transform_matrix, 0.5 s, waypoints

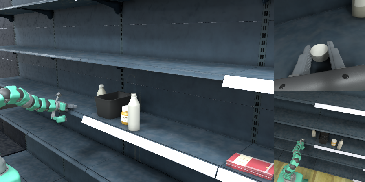R 597 -104 12, 96 -17 -20, -18 -98 1, 32. Camera -603 -1616 541, 77 60 -22, 61 -79 0
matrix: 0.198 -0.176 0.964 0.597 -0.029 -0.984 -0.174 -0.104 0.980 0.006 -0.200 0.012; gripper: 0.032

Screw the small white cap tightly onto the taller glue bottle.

matrix: 0.201 -0.176 0.964 0.597 -0.027 -0.984 -0.175 -0.104 0.979 0.009 -0.203 0.011; gripper: 0.022
